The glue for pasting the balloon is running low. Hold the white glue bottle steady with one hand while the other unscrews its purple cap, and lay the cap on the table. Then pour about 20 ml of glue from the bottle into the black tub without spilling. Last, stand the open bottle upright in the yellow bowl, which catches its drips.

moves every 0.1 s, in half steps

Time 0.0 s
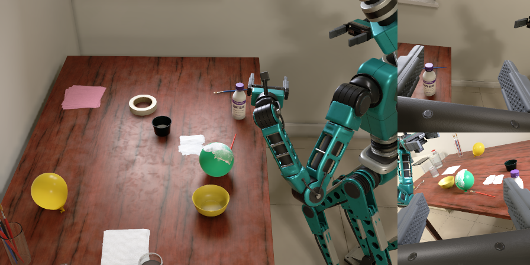C539 R626751694415507449450516585094e709810707 L554742617513507599599505487094e583802550

hold
R496502500498500496500 L497508508498498500500
R490502499493502489497 L492524523496496498500
R484504498490502481500 L486542544494494499500
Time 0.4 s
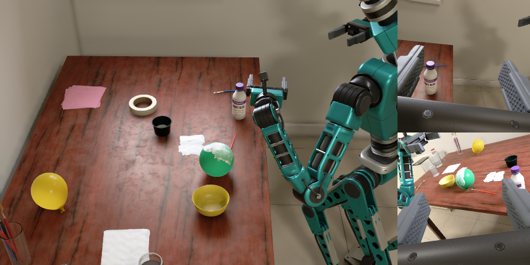C539 R625752694415510449452522585091e708809708 L553746620511509599599504489094e584803551

R480506498487504475500 L482556558492490499500
R476506498483506472500 L479566568490488499500
R474506499483506470496 L477574573490488497500
R474508499483506470500 L475576575488486497500
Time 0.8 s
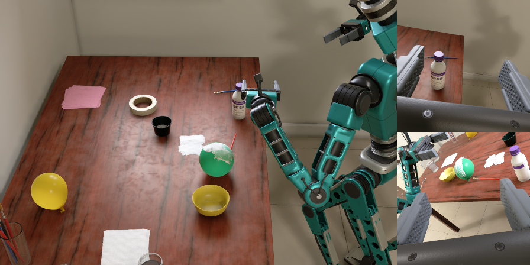C539 R619753694416523450462542583087e706803717 L549761635503516599600502497094e588806553

R476508498483508470500 L475576575488486499500
R476506496483508472500 L477574573488486499500
R474506497485510471496 L475574573488486497500
R474506499485512469500 L475574573488486497500
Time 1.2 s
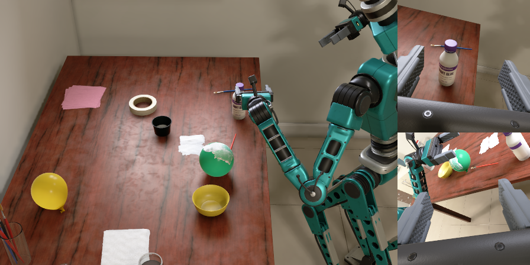C539 R613755693419535452479559578083e701797724 L543777652493525597600500507094e588808555

R476506498485512469500 L475574573488486497500
R478506498485510473500 L478568566490488499500
R480506498488510477497e467484511 L482558558492490499500e496518541
R484504498490510481500 L484546546492492499500
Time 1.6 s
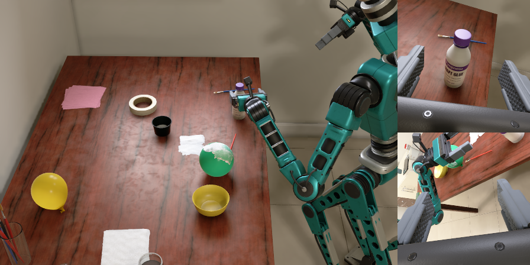C539 R609756693424546454498569572080e693791729 L539791666486532594599500515094e586811563

R488502499493508487500 L487534533494494499500
R494502501495504492500 L494520519
L499508508498498500500
hold
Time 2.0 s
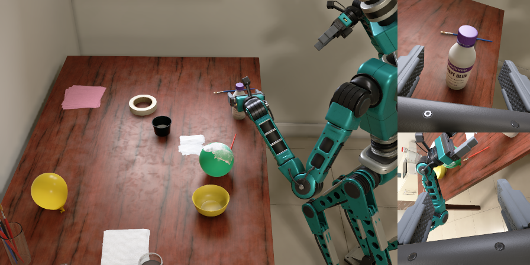C539 R607756693425548455503571570080e691789730 L538795670484534593599500517094e585812567

R500500498500500500500
hold
hold
R496500500498502496500 L499510506
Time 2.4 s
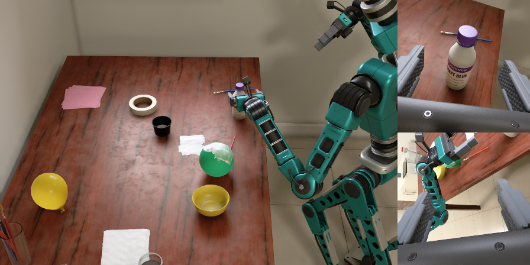C539 R607756693425548455504571570080e691789730 L538795670484534592599500517094e585812567

R492502501495506490497 L499526514500500500495
R486504499492510485500 L499544526
R482504498490512479500 L499558534502500500491
R478504498489514475497 L498560538
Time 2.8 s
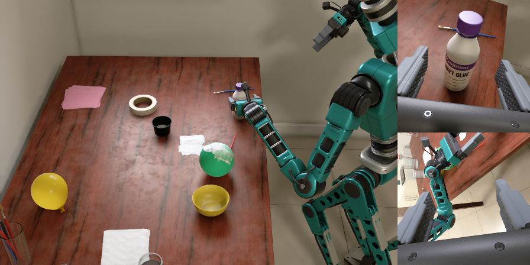C539 R604757692429555457519574564075e686786731 L538805676484534593599500517085e588814570

R476506498489516473497 L496554541500498500495
R478506498489516475500 L496542543
R482504500490516479500 L494532545500500500497
R486504499492512485500 L494526543
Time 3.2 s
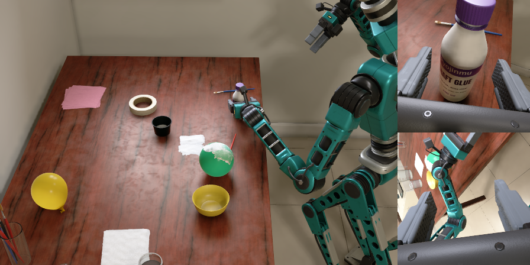C539 R599758692434564461539574555074e679780732 L537814686484534593598500517077e589816577

R488504499495508488500 L493518535
R494502499497506492500 L494510523
R498500500 L497504510
hold
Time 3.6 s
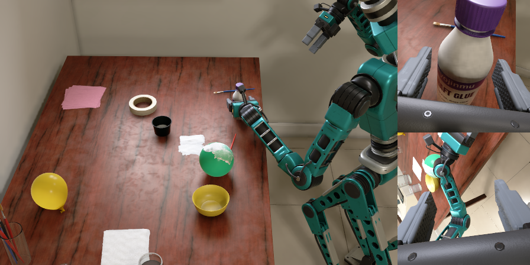C539 R598759692436567462545573552074e676779733 L536816690484534593599500517077e588816582

L500500498500500500460
L500500498500500500460
L500500500500500500460
hold
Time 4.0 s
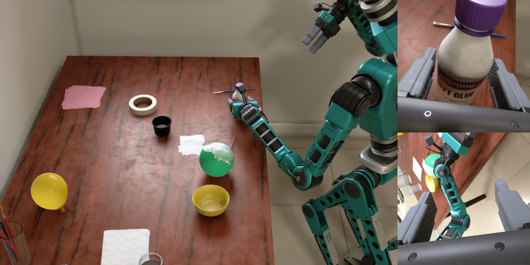C539 R598759692436566462544573552074e676779733 L536816690484534593599500517063e588816582

L500500500500500500461
hold
hold
hold
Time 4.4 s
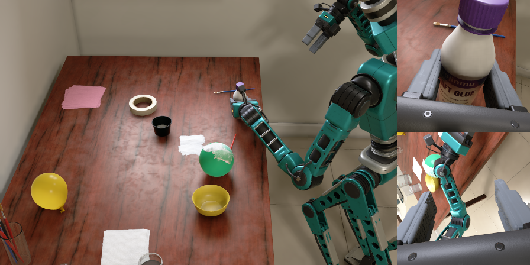C539 R598759692436566462544573552074e676779733 L536816690484534593598500517051e588816582

hold
hold
R494502499497504494500 L502482500
R488506499497510488496 L510466501
R484510500494516482500 L535466509500498500500e519508514
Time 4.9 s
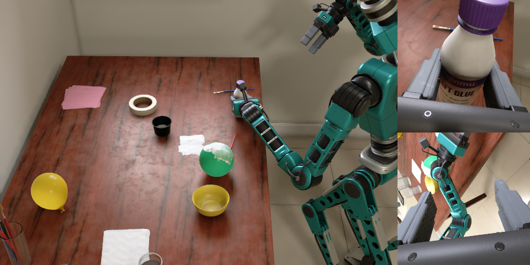C539 R597759692438569463549572550073e674777733 L537813690484534593598500517051e587816582

R480514500492520479495 L564478516e544516516
R478514498492522477500 L578490518500498500500
R476516498493524475500 L578496518500498500500
R476516498493524475500e470472497 L572500517500498500500
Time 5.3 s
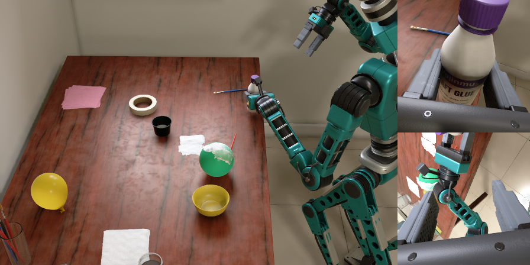C539 R592763692445577468568564536068e668774732 L552810693482534592598500519051e598820585

R476514498494524477496e476464502 L560500514
R476514498494526477500e476466500 L547498511
R476514498494526477500e474468497 L535498509
R476514498496526476500e473470495 L519500504
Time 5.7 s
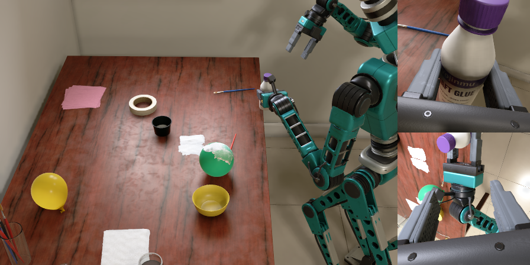C539 R586766691454585474584551518064e662766731 L563810696481534592598500520051e607821587

R476516498496526478496e473466495
R476516498498528478500e478462496
R476514498498528478500e475456494
R478512498498528480500
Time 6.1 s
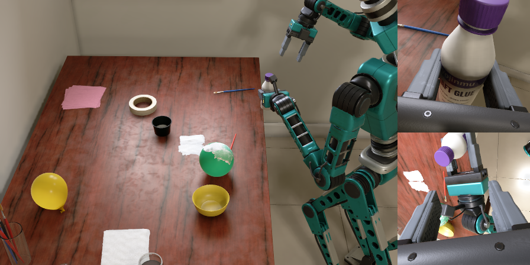C539 R581769691465592480594535498060e656758730 L564810696482534592598500520051e607821587

R478512500500528480495
R476514500500528480500e470474481
R476514498500530482500e472464483
R478514498502530482500e474468480
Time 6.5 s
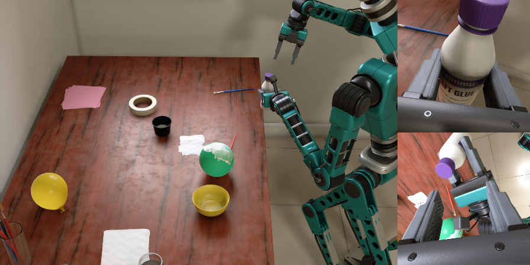C539 R576772691476596486595521477055e650751726 L564810696482534592598500520051e607822587

R476512498504530481496
R476512498504530483500e467474471
R476514500504530483500e471468473 Le500504502
R478512500504530483500
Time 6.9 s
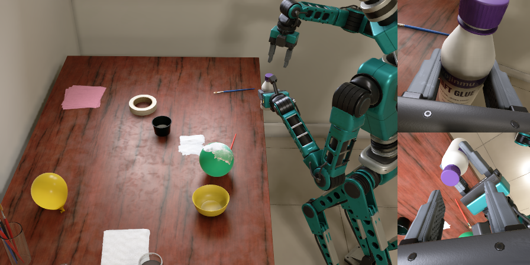C539 R570775691487599493589509456051e642745720 L564810696482535592598500520051e608822587

R478510498505530485497
R480512498505526487500
R484510500505522487500e475478466
R486506499505518489500e481478470
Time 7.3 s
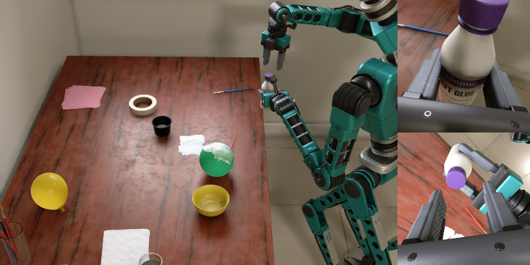C539 R566778691497600498579501439048e636741712 L564810696482534592598500520051e608821587

R490504499503512494500e488482479
R496502500502506498500e493492491
hold
R500500500
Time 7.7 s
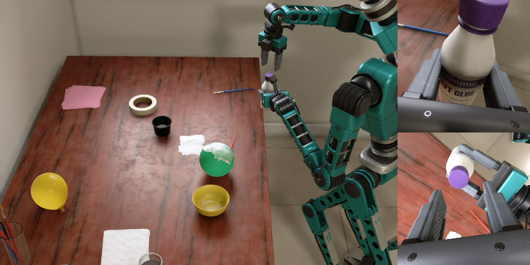C539 R565778691500600500575500434048e634739709 L564810696482534592598500520051e608821587

hold
R500504500
R500520500 L500498500500498500500
R500538500
R500548500
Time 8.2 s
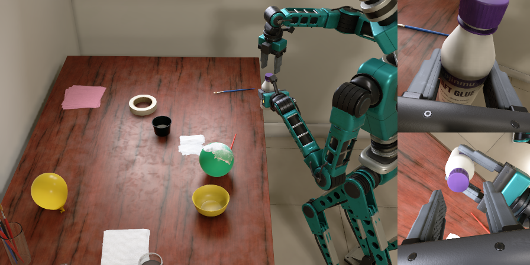C539 R565783691500600500575500434048e634741710 L564810696481534592598500520051e608821588

R500548500
R500544500
R500536500
R500522500
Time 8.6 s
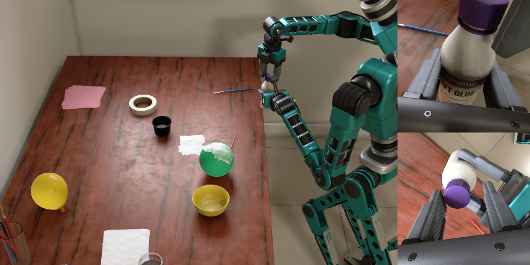C539 R565792691500600500575500434048e635746711 L564810696481535592598500520051e608821588

hold
hold
R500498500500500500466
hold
hold
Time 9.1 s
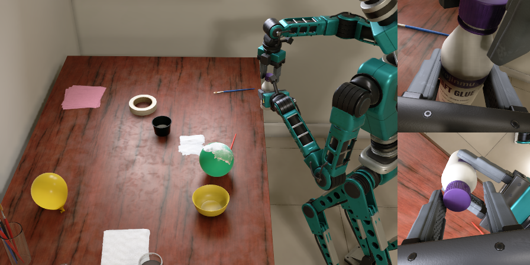C539 R565793691500600500575500434046e635747711 L564810696481534592598500520051e608821588

hold
L498500500500500500500
R503502494
hold
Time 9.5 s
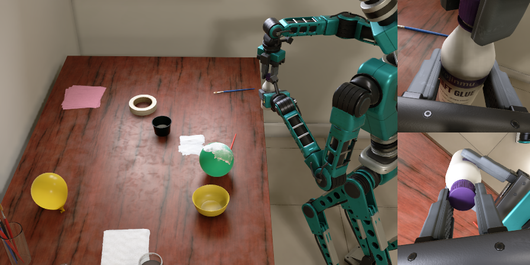C539 R564793691499600501575501434029e635747711 L564810696481533592598501520051e608821587

hold
R504500496498484498500
R504500496498466498500
R506500495500444498500
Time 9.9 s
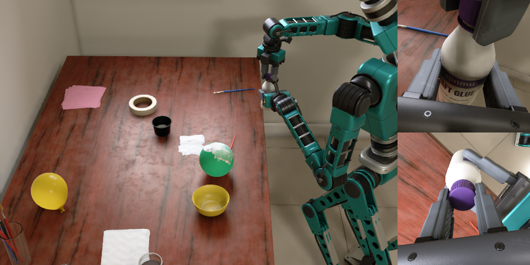C539 R564793691499600500581501441029e635747711 L564810696479534592598501522051e609822587

R504500496500426498500
R504500496500410496500
R504500496500400498500
R502500496500398498500
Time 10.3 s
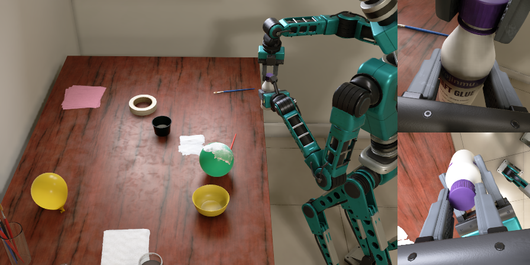C539 R564793691500600500600500500029e635746711 L564810696481534592598500520051e608822587

R502500496500398498500
R502498496500398500500
R500498496498398500500
R500500496498398498500
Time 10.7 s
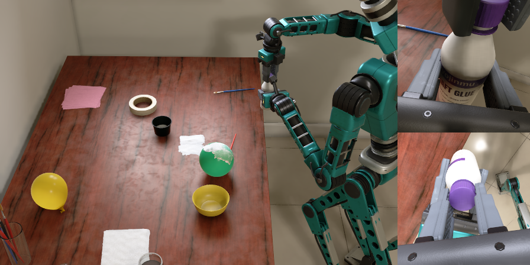C539 R565793691500600500573500569029e635745711 L563810695481533592598499521051e608821587

R500500496500398500500
R499500494500398500500
R497500494500398500500
R497500492498398500500
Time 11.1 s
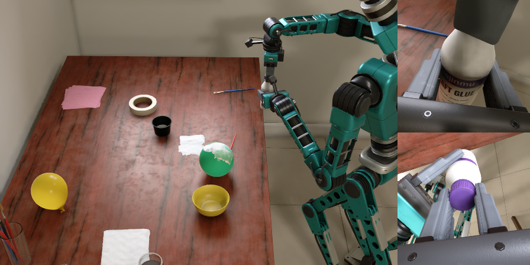C539 R565792692501600500506500600029e635744711 L563810695481533592598499521051e608821587

R497500492498398500500
R499500490498398500500
R499500490498396500500
R499500488498396500500
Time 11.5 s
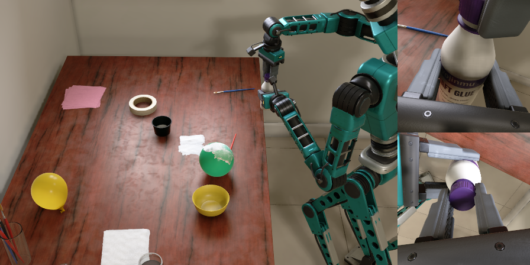C539 R565792692501600501436500577029e635744711 L563810695481532593598499521051e609821586

R499500488498398500500
R499500486498398500500
R499500486498396500500
R501502486498396500500
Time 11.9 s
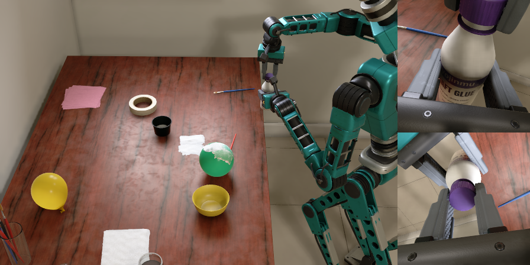C539 R564792692500600501401500512029e635743711 L564809695480531593598500521051e609821586

R501502486496396500500
R501502486496396498500
R503500486498398498500
R503500486498396498500
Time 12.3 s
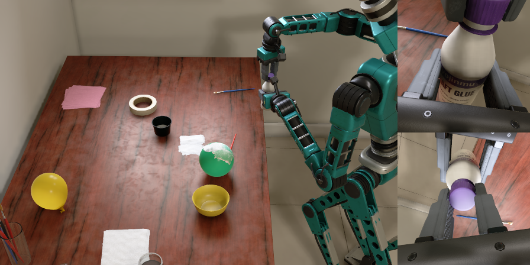C539 R564792692500600501419501441029e635743711 L564809695481532593598501520051e609821586

R503502486496400498500
R503502488496416498500
R505500487498436498500
R505496489498464498500
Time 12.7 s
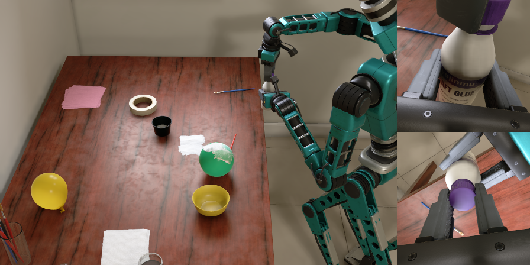C539 R564792692499600501468501405029e635743711 L564809695481532593598501520051e609821586

R505492489
hold
R505496489
hold
R503498490
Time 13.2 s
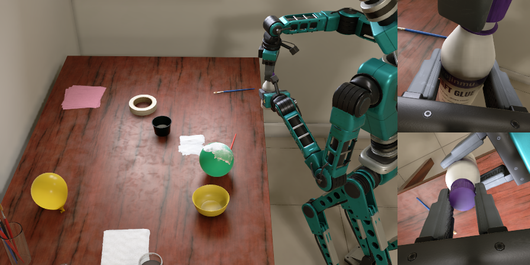C539 R564791692499600501473501404029e635742711 L564809695481532593598501520051e608821586

hold
R503496492
R501478494
R498462498
R490468501498498502500
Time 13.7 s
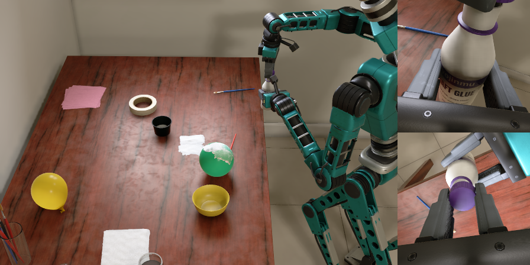C539 R564787692500600500474500404029e635740710 L564810696481534592598500520051e608821587

R480484506501500508500 L500500498
R478496504503500510500 L506500477
R478504502503500508500 L508498455
R480512502501500508500 L494494434500498502500
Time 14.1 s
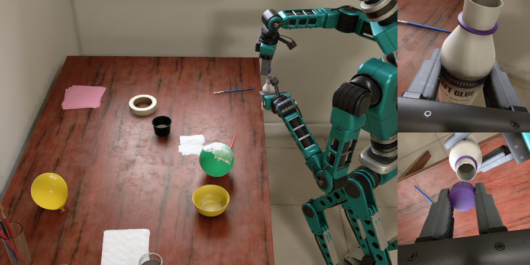C539 R560785693494600501474500404029e634739709 L565810691481534592598500520051e609821582

R480516502501500508500 L475488426498494502500
R484516502501500506500 L446478437496492504500
R488518499501500506500 L419470454495488509500
R488520501503500506500 L404468467495486509500
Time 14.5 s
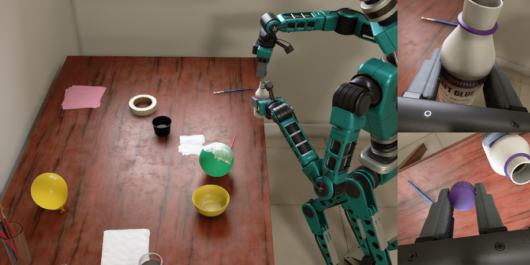C539 R556789693489599501474499404029e633741708 L553805677474536590596505526051e604819573

R490522501502500504500 L403470471495486509500
R492530499500500504500 L401474470495486509500
R492540501501500506500 L401478470495486509500
R490562503501500506500 L401482470495486509500
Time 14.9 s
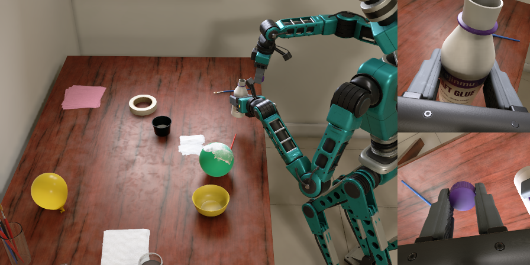C539 R554796693486599503474499404029e633745708 L531800671463537585593512536051e591816574

R492582503501500506500 L401486470495488509500
R492590501501500506500 L399492470495488509500
R494588501501500506500e502554496 L399494470495486509500
R496574500 L399496470495486509500
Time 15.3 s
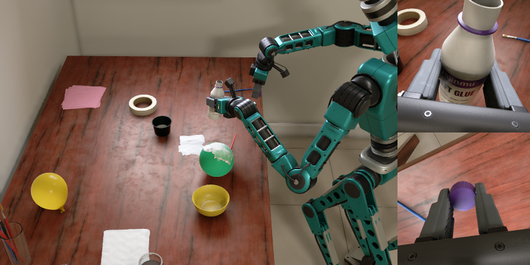C539 R552814693482598503474498404029e634755708 L509798665453538579588519544051e580812574

R496560500500500504500 L398498468495486509500
R494552501 L400500468495486509500e461480514
R494548501500500502500 L401500470495486509500e462478518
R492544503 L401500470495486507500e459474516
